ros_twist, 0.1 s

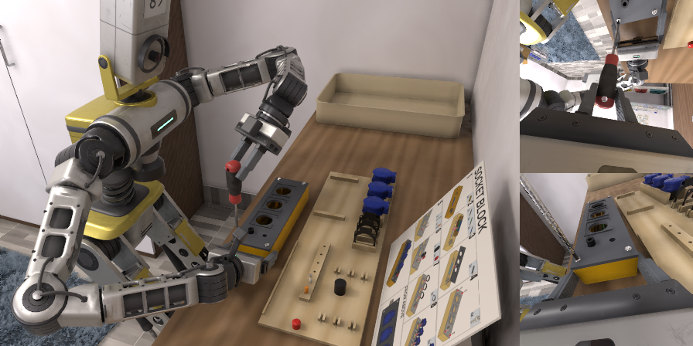R 375 -119 31, 4 93 -37, 100 -4 0, 95. L 343 -107 238, -40 -61 -68, 84 -54 -1, 32. Base. Camera 675 -836 707, -31 80 -51, 94 34 -4

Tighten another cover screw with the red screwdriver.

right_twist: {linear: {x: 0.000, y: 0.000, z: 0.000}, angular: {x: 0.00, y: 0.00, z: 0.00}}
right_gripper: {position: 0.085}
left_twist: {linear: {x: 0.007, y: 0.000, z: 0.045}, angular: {x: 0.04, y: 0.00, z: 0.12}}
left_gripper: {position: 0.000}
cmd_vel: {linear: {x: 0.000, y: 0.000}, angular: {z: 0.00}}
